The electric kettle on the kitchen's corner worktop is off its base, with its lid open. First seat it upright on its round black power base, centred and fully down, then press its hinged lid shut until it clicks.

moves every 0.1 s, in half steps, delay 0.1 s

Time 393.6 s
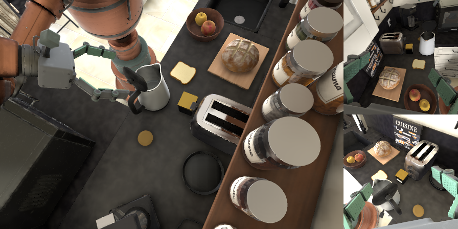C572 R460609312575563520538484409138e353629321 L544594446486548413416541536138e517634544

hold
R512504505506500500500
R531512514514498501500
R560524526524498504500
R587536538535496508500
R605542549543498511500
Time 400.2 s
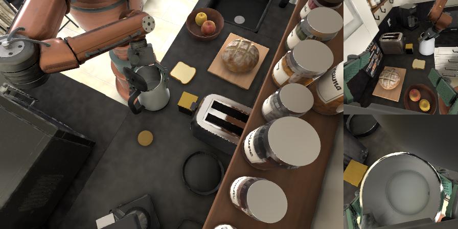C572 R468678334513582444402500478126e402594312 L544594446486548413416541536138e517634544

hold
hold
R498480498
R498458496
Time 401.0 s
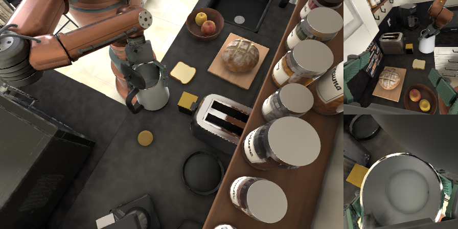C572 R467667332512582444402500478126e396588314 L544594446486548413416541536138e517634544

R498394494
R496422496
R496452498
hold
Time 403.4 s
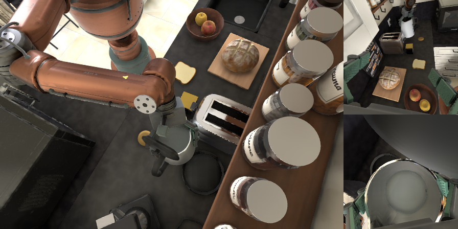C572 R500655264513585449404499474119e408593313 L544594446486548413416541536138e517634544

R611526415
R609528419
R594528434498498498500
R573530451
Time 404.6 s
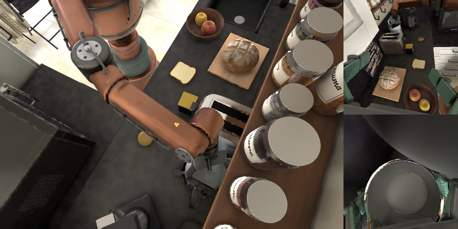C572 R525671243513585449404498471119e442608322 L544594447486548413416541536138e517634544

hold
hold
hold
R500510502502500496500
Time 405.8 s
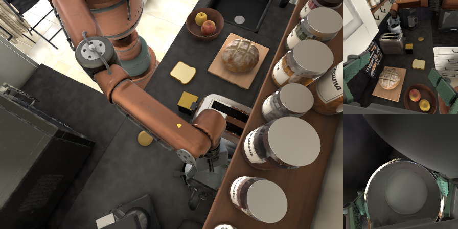C572 R525672242512585449404496471119e444609323 L544594446486548413416541536138e517634544

hold
hold
R498490502500500500500
hold
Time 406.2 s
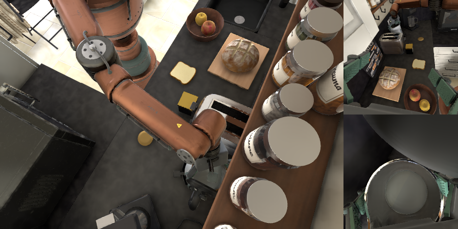C572 R525672242512585449404496471119e444609323 L544594446486548413416541536138e517634544

hold
hold
R498490504
hold
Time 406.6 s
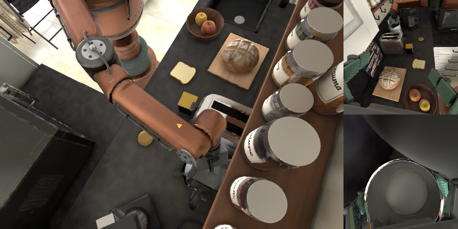C572 R525672242512585449404496471119e444609323 L544594446486548413416541536138e517634544

hold
hold
hold
hold
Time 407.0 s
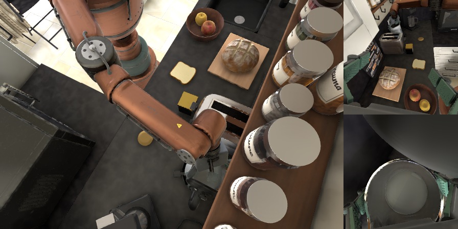C572 R525672242512585449404496471119e444608323 L544594446486548413416541536138e517634544

hold
hold
R498496502500500500518
hold
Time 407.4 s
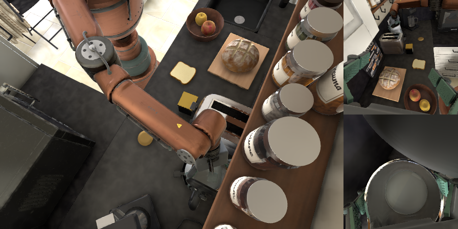C572 R525672242512585449404496471119e444608323 L544594446486548413416541536138e517634544

hold
hold
hold
hold
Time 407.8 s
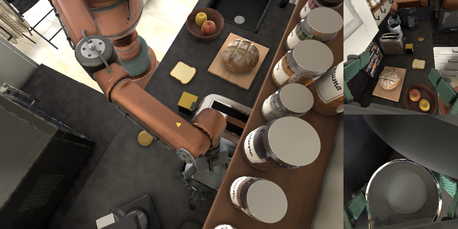C572 R525671242512585449404496471138e444608323 L544594446486548413416541536138e517634544

R498498504
R497486514
R496468526500500502500
R491440543
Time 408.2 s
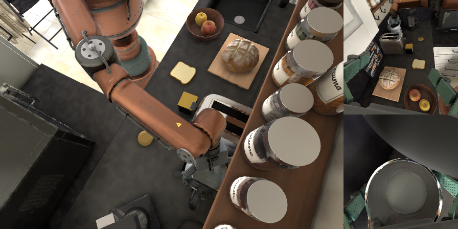C572 R525670243512585449404496471138e442607322 L544594446486548413416541536138e517634544

R486412559
R482392569500500500500
R477388572500498500500
R463402554498496498500
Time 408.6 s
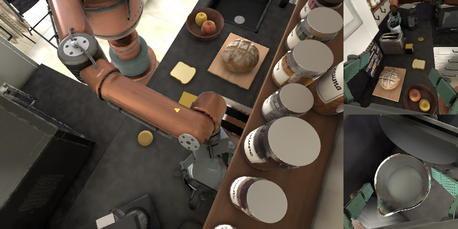C572 R523657252512585448404495471138e433598318 L544594446486548413416541536138e517634544

R450424533498492498460
R434448508496488496460
R425466491494486494460
R421478481493484492460
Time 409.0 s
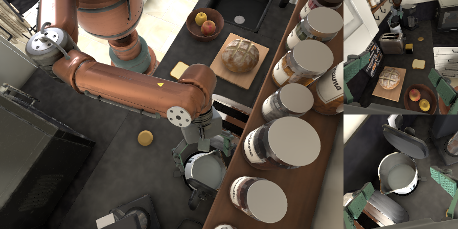C572 R515644257516583447406496467127e418592315 L544594446486548413416541536138e517634544

R420484477491484493460
R420486475491484493460
R422486475492484495460
R422484475491484493460
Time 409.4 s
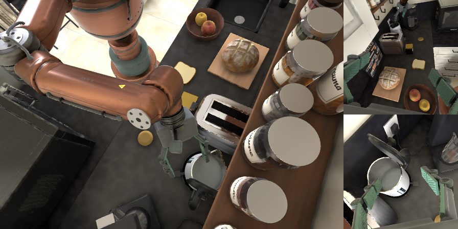C572 R502642253524579444409498458091e400588314 L544594446486548413416541536138e517634544

R424484473493484492460
R434486464493484492460
R451488455494486494460
R485492447496490496460
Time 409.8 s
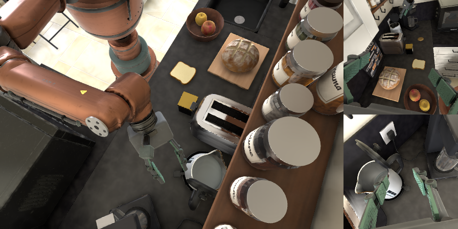C572 R490640248532576443413500450054e386584316 L544594446486548413416541536138e517634544

R514496441498494498460
R536498444498498500460
R547500451
R547500479
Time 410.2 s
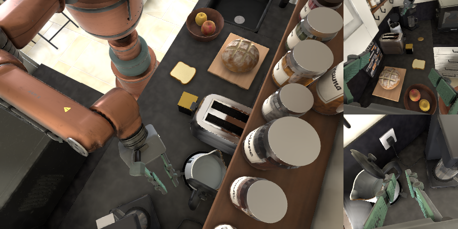C572 R492639239535575444415500447018e392587314 L544594446486548413416541536138e517634544

R545504509
R545506543
R546510565
R549512577
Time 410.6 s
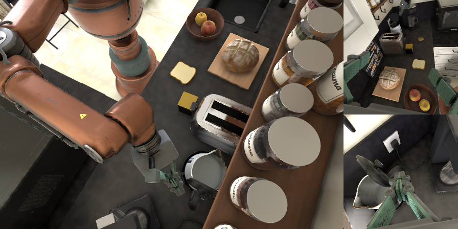C572 R499640240535574443415500448000e397589313 L544594446486548413416541536138e517634544

R553514579
R561516574
R569520570e548506501
R564528558
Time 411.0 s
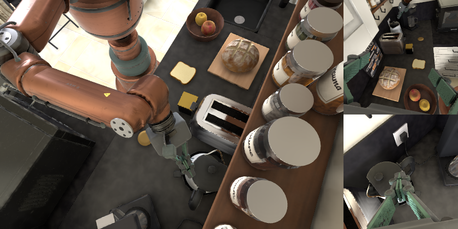C572 R509642253535574443415500447000e403590313 L544594446486548413416541536138e517634544

R551534543
R530538524
R513542511
R502542504
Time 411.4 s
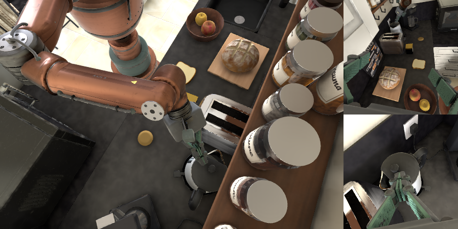C572 R517648260535574443415499448000e408592313 L544594446486548413416541536138e517634544

R500540502
R500534500
R500542500
R500542500
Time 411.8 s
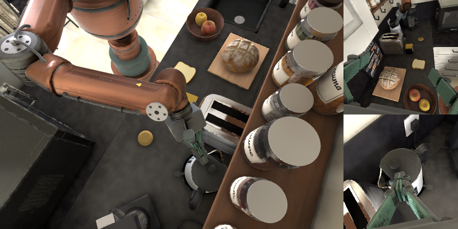C572 R517651260536573442415500448000e408593313 L544594447486547413416541536138e517634544

R500542500
hold
hold
R500514500
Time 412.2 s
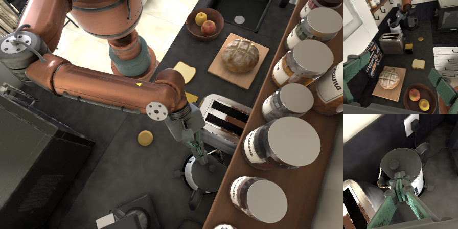C572 R517652260536572441415500448000e408593313 L544594447486547413416541536138e517634544

R498490500504500504510
R495454508504500504506
R487416519504500502535
R477388540
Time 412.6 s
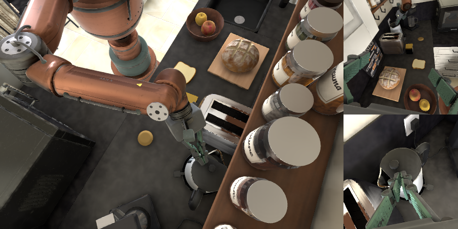C572 R517650260535574443415500448012e407592313 L544594446486548413416541536138e517634544

R464382556500500500540
R460390565500500500540
R460400563500500502540 L500500500
R467418554500500502540
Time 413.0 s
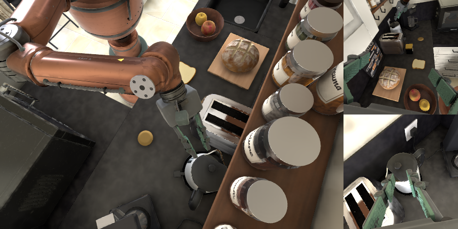C572 R511631269536574443415500447041e400585314 L544594446486548413416541536138e517634544

R473436542500500502535
R484462525
hold
hold
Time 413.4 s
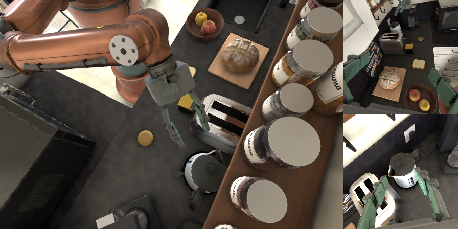C572 R507621275535574443415500447077e398583315 L544594447486548413416541536138e517634544

R500498500
R500498502
hold
hold
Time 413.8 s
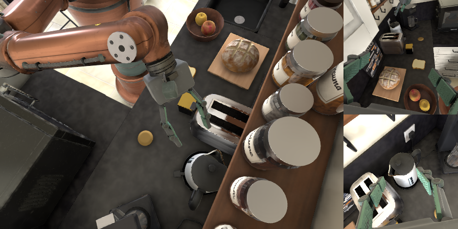C572 R507621275535574443415500447081e398583315 L544594446486548413416541536138e517634544

L500500500
hold
hold
hold
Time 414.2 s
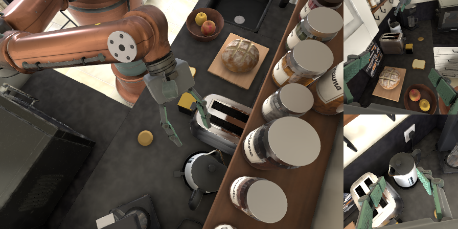C572 R507621276535574443415500447081e398583315 L544594446486548413416541536138e517634544

hold
hold
hold
hold
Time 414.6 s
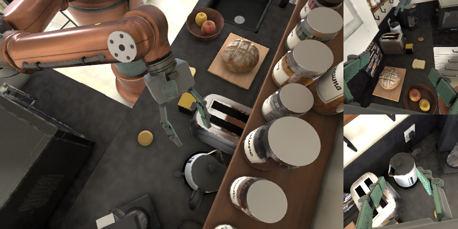C572 R507621276535574443415500447081e398583315 L544594446486548413416541536138e517634544

hold
hold
hold
hold
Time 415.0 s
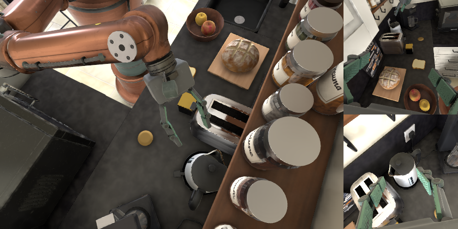C572 R507621276535574443415500447081e398583315 L544594446486548413416541536138e517634544

hold
hold
hold
hold
